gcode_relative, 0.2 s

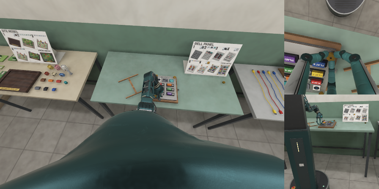R 489 -170 908, 1 0 -100, 50 86 0, 16, tips 0 -18 152, 13 8 151, -14 8 151. Base. Head -7 62. Camera 95 -6 1706, 47 -6 -88, -12 -99 0

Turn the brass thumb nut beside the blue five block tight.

G91 G1 X0.0 Y0.0 Z0.0 A0.2 B0.4 C-24.2 S22.2
M100 (index) 0.8 0.3 1.1
M100 (middle) -0.5 0.0 1.3
